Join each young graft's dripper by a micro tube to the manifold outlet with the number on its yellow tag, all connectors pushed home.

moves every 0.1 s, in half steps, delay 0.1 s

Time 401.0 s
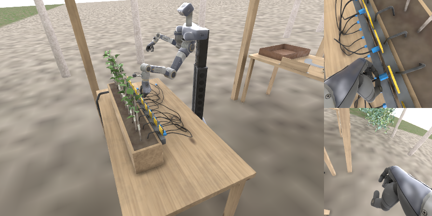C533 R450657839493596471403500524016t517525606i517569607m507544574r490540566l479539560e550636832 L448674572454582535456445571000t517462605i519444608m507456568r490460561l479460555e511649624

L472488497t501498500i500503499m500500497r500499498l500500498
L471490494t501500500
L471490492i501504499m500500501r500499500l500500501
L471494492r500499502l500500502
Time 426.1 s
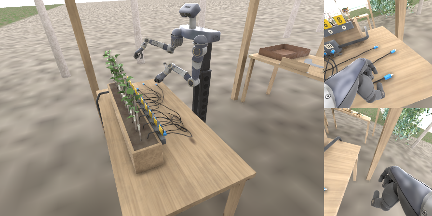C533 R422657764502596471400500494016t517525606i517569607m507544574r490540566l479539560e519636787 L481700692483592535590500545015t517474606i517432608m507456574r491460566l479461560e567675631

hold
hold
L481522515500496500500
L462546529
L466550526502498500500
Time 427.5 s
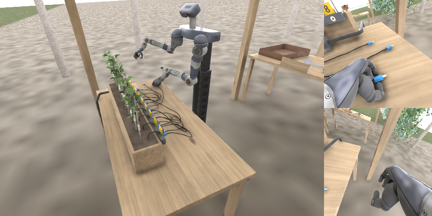C533 R422657764502596471400500494016t517525606i517569607m507544574r490540566l479539560e519636787 L473713697482592535588500547015t517474606i517432607m507456574r491460566l479461560e562674635

L502502498
Lt500497501i501504501
L504500499i501504501
Li501505500
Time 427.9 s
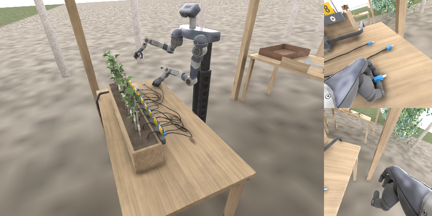C533 R422658764502596471400500494016t517525606i517569607m507544574r490540566l479539560e519636787 L473713697482592535588500547008t518470606i518438608m507456574r491460566l479461560e562674635

Lt500497500i500505500
Lt500499500i500501500
L502500498t500496498i500504498m500500499r500500499l500500499
L502492498500498500500t501491496i502509495m500500497r500500497l500500497
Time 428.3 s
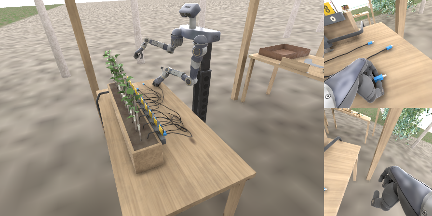C533 R422657764502596471400500494016t517525606i517569607m507544574r490540566l479539560e519636787 L473713697482592535588500547006t518469607i518440608m507456574r491460566l479461560e562674635

L502478498500496500500t501490495i502510494l501500497
L503456496504492499500t500495497i501505497m500500497r500500497
L503442493507486497500t500494498i500505499m500500497r499500497l501499497
L504436478507480497500m500500497
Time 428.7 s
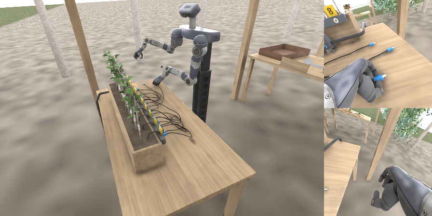C533 R422657764502596471400500494016t517525606i517569607m507544574r490540566l479539560e519636787 L474707696481591536586498551003t518467606i519442607m507456571r491460563l479461557e561674636

L503434462507478495500t500494497i501506498m500500497r500500497
L503438442509478496500m500500497r500499497l500500498
L504442427509476496500t501493496i502508496m500500497l500500498
L505448413509476496500t501492495i502509495m500500497r500499497l500500498
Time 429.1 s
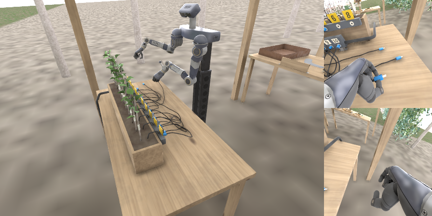C533 R422657764502596471400500494016t517525606i517569607m507544574r490540566l479539560e519636787 L474692685477590538574491566003t517467606i519442608m507456566r490459559l479460553e562674635

L506450407509476496500t501490495i501510495m500500497l500499498
L506452405509476496500t501489494i501511495m500499498r500499498
L504450405509476496500t502488493i502512494m500499498
L504454405507476495500r499499499l500499499
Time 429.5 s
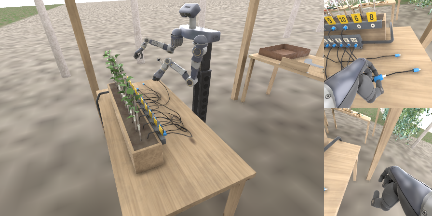C533 R422657764502596471400500494016t517525606i517569607m507544574r490540566l479539560e519636787 L474682667473588540563484576003t518467606i518442608m507456564r490458557l479459552e563674633

L506458405507478495500r499499499
L505466401509478496500t501490495i502510495
L505476399509476496500t501491495i502509495
L506486397509476496500t500495497i501505498r500499500
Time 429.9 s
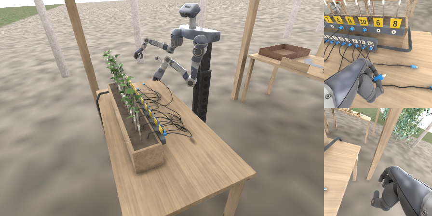C533 R422658764502596471400500494016t517525606i517569607m507544574r490540566l479539560e519636787 L475674645469586541548477585003t518467606i519442608m507455563r490458556l478458551e562674632

L506494395509476496500
L504498393507476495500
L504500393507476495500
L506502393509476496500
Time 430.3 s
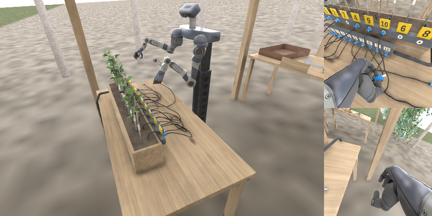C533 R422657764502596471400500494016t517525606i517569607m507544574r490540566l479539560e519636787 L475673622465585540531470590003t518467606i519442608m507455563r490457556l478458551e559674630

L506502393509476496500
L504500393509476496500e462490497
L506500393507476495500
L506502395507476495500i501507497
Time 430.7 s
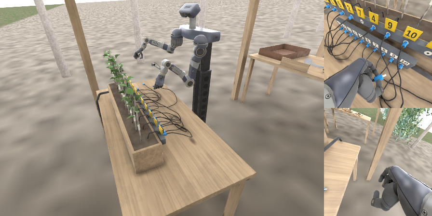C533 R422657764502596471400500494016t517525606i517569607m507544574r490540566l479539560e519636787 L476673599461583540513462592003t518467606i519442608m507455563r490457556l478458551e551672629

L506502393509476496500i501506497
L506500393509476498500
L504500393507476497500t500493496i501508496
L504500395507476495500t500495497i501507497
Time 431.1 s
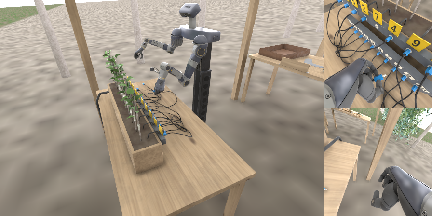C533 R422658764502596471400500494016t517525606i517569607m507544574r490540566l479539560e519636787 L476673575456582538495456590003t518467606i519442608m507455563r490457556l478458551e540667622

L506500395507476495500
L506500395507476495500t500493496i501508496
L504500397509476496500t501492495i502509495
L498502404507478497500t501491495i502510495
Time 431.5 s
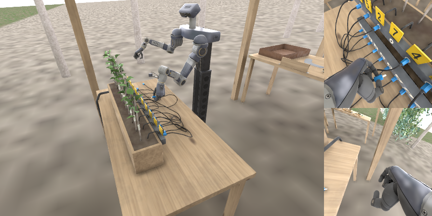C533 R422657764502596471400500494016t517525606i517569607m507544574r490540566l479539560e519636787 L476674552453581535478450584003t518467606i518442608m507455563r490457556l478458551e530659611

L492504417505482497500t501489494i502511494
L482504435504486499500t501488493i502512493
L477504451502490498500
L477504471i502512494
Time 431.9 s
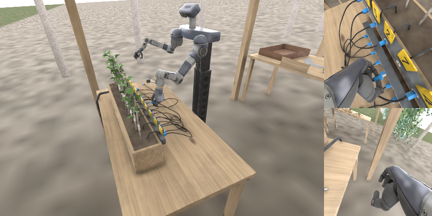C533 R422657764502596471400500494016t517525606i517569607m507544574r490540566l479539560e520636787 L472675534451580533466447578002t518466606i518442607m507455563r490457556l478458551e525650601

L482502486t501490495i502510495
L491500496t501492496i502509496
Lt500496498i501505498
hold
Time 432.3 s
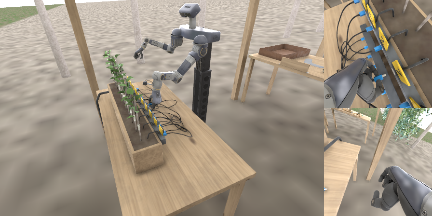C533 R422657764502596471400500494016t517525606i517569607m507544574r490540566l479539560e520636787 L469675532451581533465447578003t518466606i519442608m507455563r490457556l478458551e524648599

hold
hold
L491502492498504500500
L482502488498508500500
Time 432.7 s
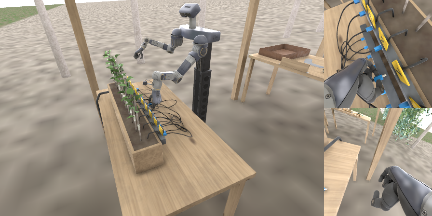C533 R422657764502596471400500494016t517525606i517569607m507544574r490540566l479539560e520636787 L468675531451581533466448579003t518467606i518442608m507455563r490457556l478458551e523648599

L480500488
L482498490
L487500491
L491498494
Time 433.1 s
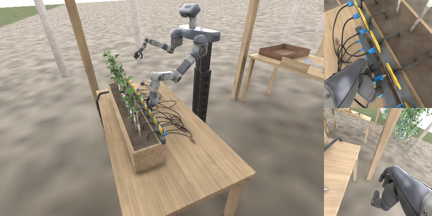C533 R422657764502596471400500494016t517525606i517569607m507544574r490540566l479539560e520636787 L464676530452581534468448579003t518467606i518442608m507455563r490457556l478458551e522644596

L493498497
L493498497
L494500497t501495497i501507497
Lt501494496i501508496
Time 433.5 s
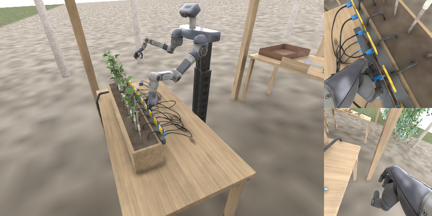C533 R422657764502596471400500494016t517525606i517569607m507544574r490540566l479539560e519636787 L463676529452581534468448579003t517466606i518441608m507455563r490457556l478458551e521643596

Lt502492496i502509496
Lt502491496i502510495
Lt502490495i502512494
Lt502489494i502513493
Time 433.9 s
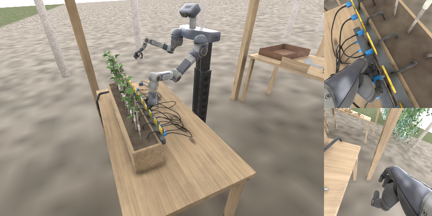C533 R422657764502596471400500494016t517525606i517569607m507544574r490540566l479539560e519636787 L463676529452581533468448579002t516466606i518442608m507455563r490457556l478458551e522643596

L496496499t504480488i505520487m500500501r500500501l500500501
Lt506471479i507527477
L494496501t506470477i507528475
L490494500t507469476i508529475r500500499l501500500
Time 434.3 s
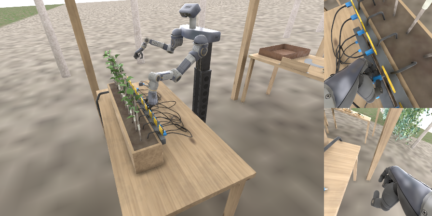C533 R422657764502596471400500494016t517525606i517569607m507544574r490540566l479539560e519636787 L463676529452581534468448579001t516465605i518442607m507455563r490457557l478458552e521643596

L486492499498502502500m500500499
L484490497t507471477
L484492497t507472478
hold
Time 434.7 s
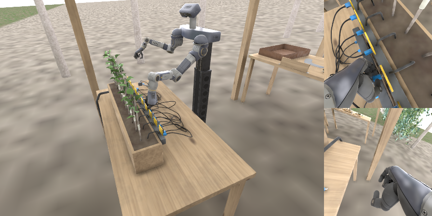C533 R422657764502596471400500494016t517525606i517569607m507544574r490540566l479539560e519636787 L462675529452581533468448579000t515462604i518440607m507455563r490457556l478458551e521642595

Li508532474
hold
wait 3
L494496497500502502500t506478484i506526482
L500500498t502492496i502511496
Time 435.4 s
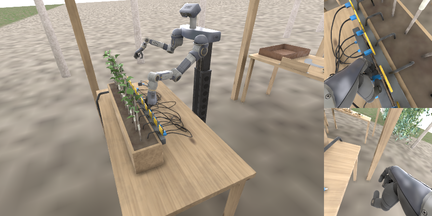C533 R422657764502596471400500494016t517525606i517569607m507544574r490540566l479539560e519636787 L462675529452581533468448579000t515462604i518440607m507455563r490457556l478458551e521642595

L500500498t500501500i500500501
L500500500500500500500t500502500i500498500
L507500503502496498500t500502500i500497499
L517500505505494497500t500504500i499497499
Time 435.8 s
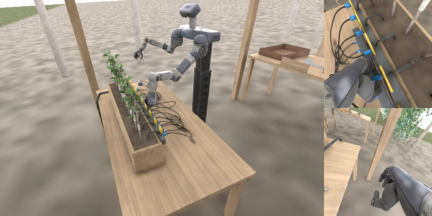C533 R422658764502596471400500494016t517525606i517569607m507544574r490540566l479539560e519636787 L462675529451581533467448579003t515465605i518438608m507455563r490457556l478458551e521643596

L523500507507492495500t501507502i499496499m500501505r500502503l500501501
L525498507507490495500t502506501m500501506r500502506l500502505
L523498508507490495500t503503501i500499500m500500506r500501504l500501504
L519498508505492495500m499500506r500501503l500501503
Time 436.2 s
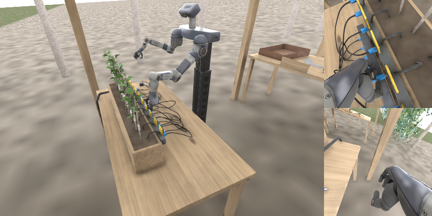C533 R422657764502596471400500494016t517525606i517569607m507544574r490540566l479539560e520636787 L466675531452581534460446574011t516472606i517434607m507456568r490459561l478460555e521644596

L514498503503494496500m499500506r500500502l500500502
hold
Lm500500502r500500502l501500502
L502500500r500500502
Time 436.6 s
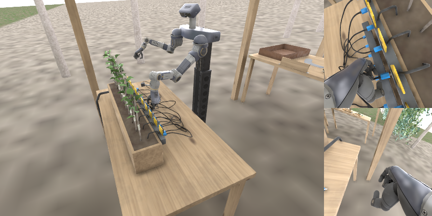C533 R422657764502596471400500494016t517525606i517569607m507544574r490540566l479539560e520636787 L468675531452581533457445572011t517471606i518434608m506456574r490459563l478460557e521644596

Lt500496500i500504500r500501503l501501503
Lt500495500i500505500
L504500499
Li500505500m500500501
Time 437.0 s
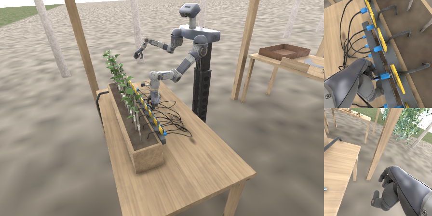C533 R422657764502596471400500494016t517525606i517569607m507544574r490540566l479539560e520636787 L468675531452581533457445572004t517467606i518439608m506456574r490460566l479461560e522644596

Li501505500
Lt500499500
Lt500498500
Lt500497500i500501500
Lt500499499i500503499
